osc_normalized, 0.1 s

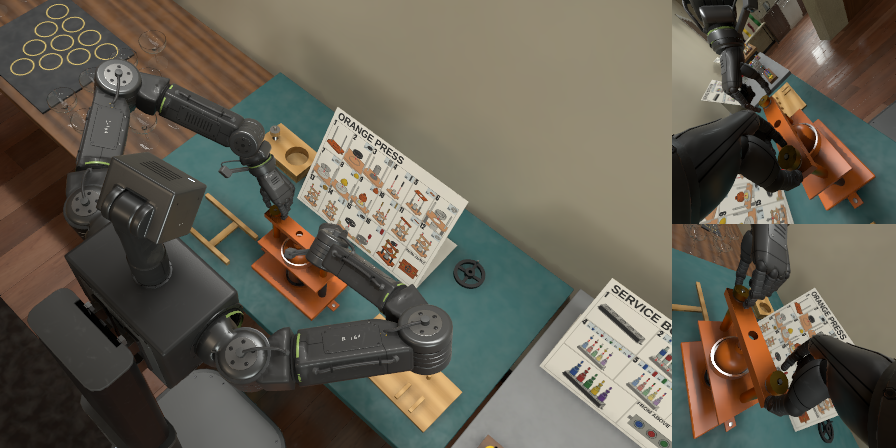R 448 -73 243, 0 0 -100, 82 58 0, 25, tips 12 13 105, 13 65 105, 6 37 62, -8 34 55, -18 32 50. L 448 86 238, 0 0 -100, 1 100 0, 22, tips 13 -15 104, 12 -64 105, 5 -37 62, -9 -34 55, -18 -33 50. Base. Camera -141 -567 1622, 41 32 -85, 68 -73 5

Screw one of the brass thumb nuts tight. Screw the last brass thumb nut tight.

[0.000, 0.000, 0.000, 0.000, 0.000, 0.000, 0.38, 0.000, 0.000, 0.000, 0.000, 0.000, 0.000, 0.000, 0.000, 0.000, 0.000, 0.000, 0.000, 0.000, 0.000, 0.000, 0.000, 0.000, 0.000, 0.000, 0.000, 0.000, 0.44, 0.000, 0.000, 0.000, 0.000, 0.000, 0.000, 0.000, 0.000, 0.000, 0.000, 0.000, 0.000, 0.000, 0.000, 0.000, 0.000, 0.000, 0.000]
